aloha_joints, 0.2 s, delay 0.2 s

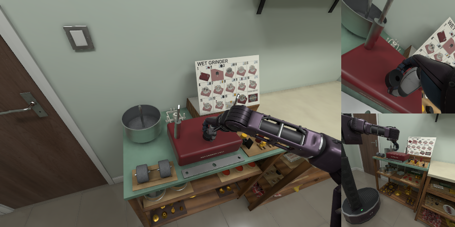R joints 73 60 -75 117 55 -67 49, 505 -183 968, 0 1 -100, 98 20 0, 41, tips 13 11 104, 18 64 105, 3 64 105, -10 57 102, -23 58 92. Torso joints 671. Base. Head -2 40. Camera 136 -5 1402, 77 -3 -64, -4 -100 0
[1.266, 1.047, -1.317, 2.047, 0.957, -1.175, 0.863, 0.51, 0.013, 0.011, 0.104, 0.018, 0.064, 0.105, 0.003, 0.064, 0.105, -0.010, 0.057, 0.102, -0.023, 0.058, 0.092, 0.671, 0.000, 0.000, 0.000, -0.043, 0.697]

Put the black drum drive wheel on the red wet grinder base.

[1.266, 1.049, -1.316, 2.047, 0.959, -1.174, 0.862, 0.32, 0.012, 0.026, 0.102, 0.018, 0.055, 0.103, 0.004, 0.058, 0.104, -0.010, 0.056, 0.102, -0.023, 0.058, 0.092, 0.671, 0.007, 0.035, -0.023, -0.043, 0.697]
